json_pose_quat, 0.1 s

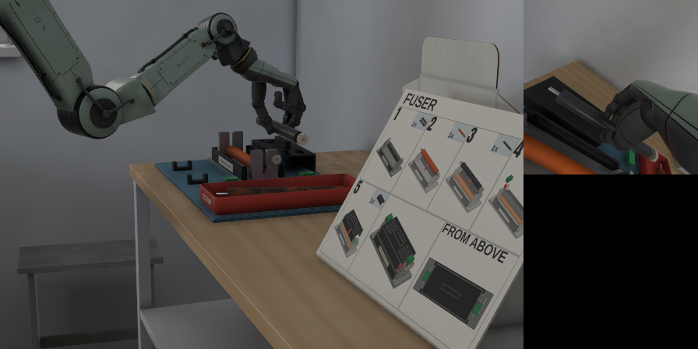R 733 167 121, 13 -1 -99, 99 -9 13, 20, tips 19 36 148, 31 74 150, 8 75 149, -13 52 67. Base. Camera -44 -1432 411, 41 89 -22, 91 -42 1
{"arm": {"position": [0.733, 0.167, 0.121], "rotation": [0.047, 0.738, 0.672, 0.047], "gripper": 0.020, "thumb": [0.019, 0.036, 0.148], "index": [0.031, 0.074, 0.150], "middle": [0.008, 0.075, 0.149], "ring": [-0.013, 0.052, 0.067]}, "base": [0.000, 0.000, 0.000]}

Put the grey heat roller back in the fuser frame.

{"arm": {"position": [0.688, 0.190, 0.121], "gripper": 0.005, "thumb": [0.023, 0.071, 0.135], "index": [0.028, 0.056, 0.143], "middle": [0.007, 0.058, 0.142]}}
